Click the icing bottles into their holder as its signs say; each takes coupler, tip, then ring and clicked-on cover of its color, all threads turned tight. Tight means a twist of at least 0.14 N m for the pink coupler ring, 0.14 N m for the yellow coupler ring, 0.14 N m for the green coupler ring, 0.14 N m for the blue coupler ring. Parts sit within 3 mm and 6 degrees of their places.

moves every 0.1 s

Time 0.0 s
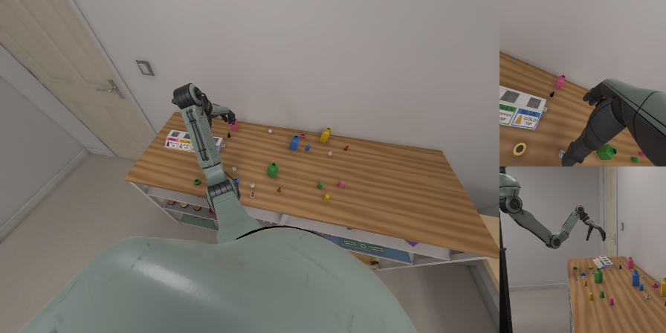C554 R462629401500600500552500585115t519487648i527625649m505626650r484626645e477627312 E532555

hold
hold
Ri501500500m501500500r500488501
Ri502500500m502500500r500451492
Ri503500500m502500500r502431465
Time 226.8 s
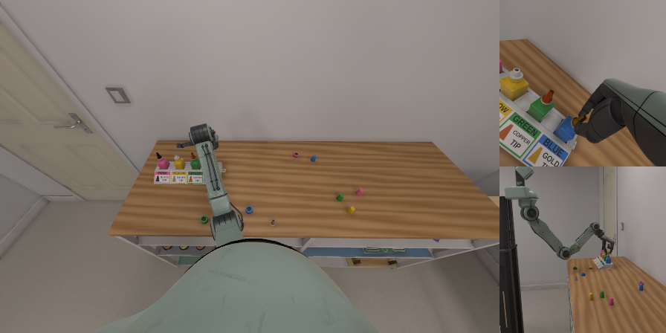C550 R447651398500600500491500600002t519542648i521572650m509554576r487551567e480641301 E505550

hold
hold
hold
Rt501504499i501495499
R500499500t500499500i500499500
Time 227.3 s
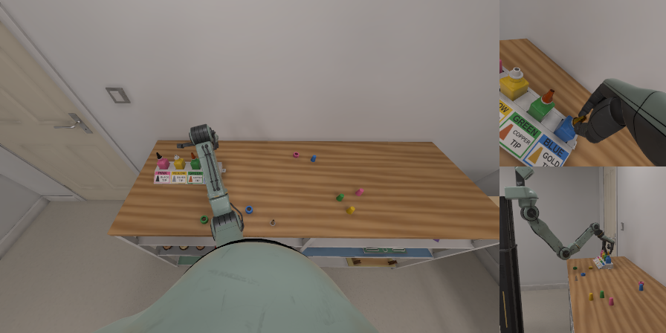C550 R447651398500600500491500600003t519541648i521573650m509554576r487551567e480641301 E505550

Ri500501500
hold
Rt500499500i500501500
Ri500501500
Rt500495500i499505500m500500501r500500501
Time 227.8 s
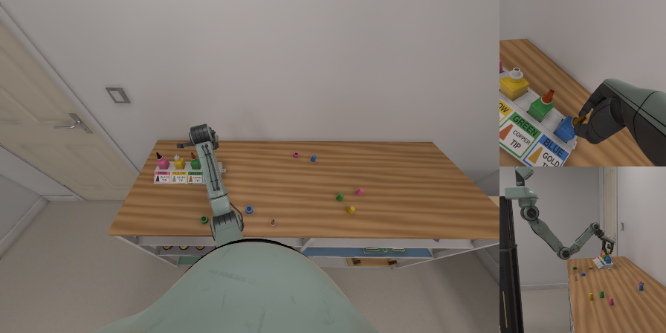C550 R447651398500600500491500600006t519539648i521574650m509554576r487551567e480641301 E505550

Rt500491500i498509500m500501504r500498506
R500496500t500488500i498511500m500498508r500499506
R500490500i499507500m500496507r500499507
R501485499m499499507r500499506
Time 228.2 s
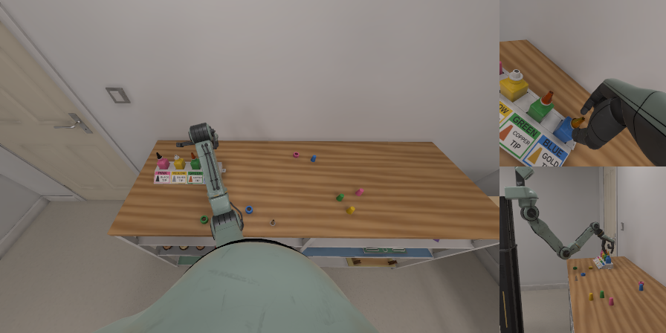C550 R447649398500600500491500600022t519528648i519585650m509552584r487549574e480640302 E505550

R501482499i500501500m499501505r500499505
R504483497m500500503
R508487493m500500502
R512493488500499500500r500500501
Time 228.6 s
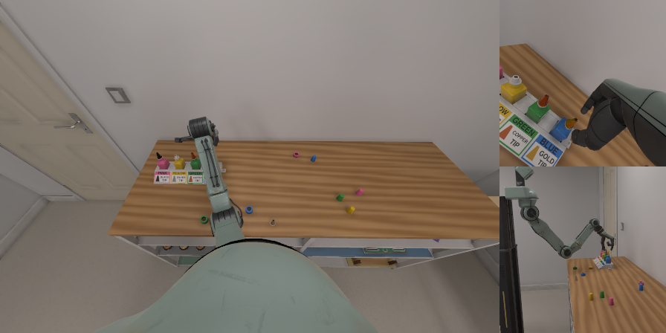C550 R449642396500600500490500600024t519526648i520587650m508552588r487548579e480639304 E505550

R517497483500498500500m500501501
R522501478499498500500
R526504474499497500500
R530507470500497500500
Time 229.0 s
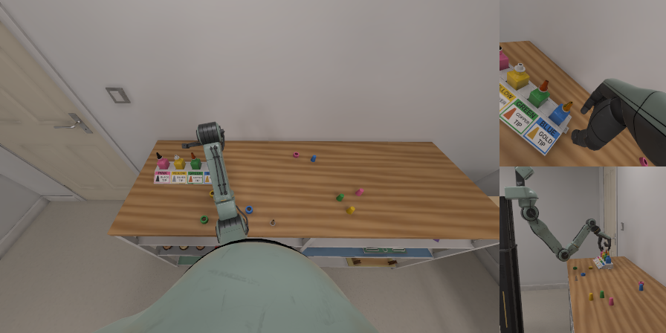C550 R459642387500600500487500599024t519526648i520587650m508552589r487548580e485644298 E505550

R534509467500497500500
R536511465499497500500
R537512465499496500500
R536513465499496500500
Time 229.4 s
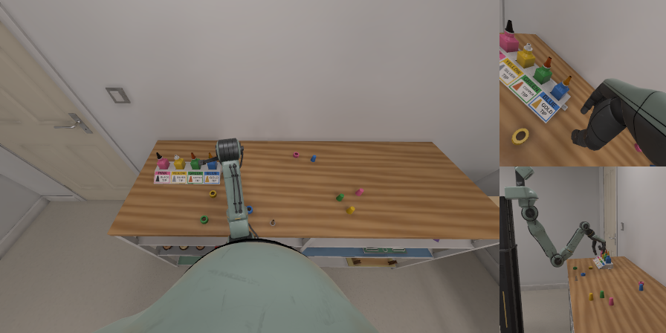C550 R474646372499600501482499598024t519526648i520587650m508553589r487548580e495652285 E505550

R536514465499497499500
R536515464499497499500
R536515464499496500500
R537515464499496500500
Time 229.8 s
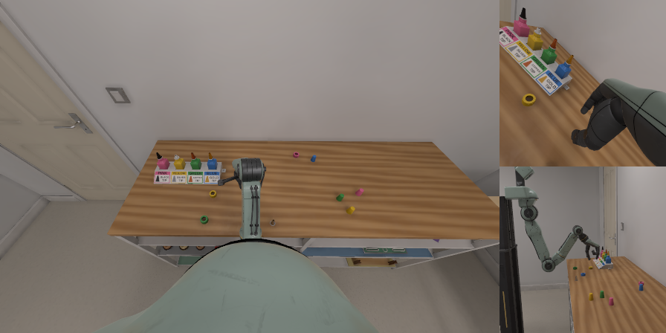C550 R490652357500600501477499597024t519526648i520587650m508553589r487548580e502658269 E505550

R537515465499497500500
R536515465499497499500
R536515465499496499500
R535515465499496500500
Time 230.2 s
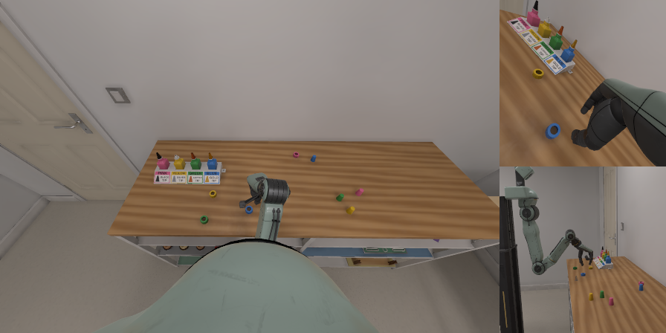C550 R507659341500600501471499596024t519526648i520587650m508553589r487548580e505661253 E505550

R535515467499497500500
R531514470499498499500
R527513474499498499500
R521512479499498499500
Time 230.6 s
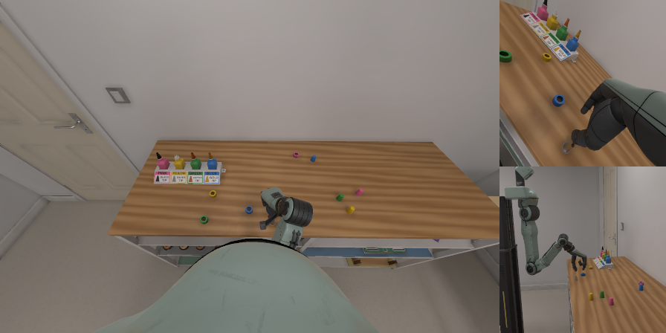C550 R520665328499600501467499595024t519526648i520587650m508553589r487548580e502662243 E505550

R517512484499498499500
R512510489
R508506493
R504503497
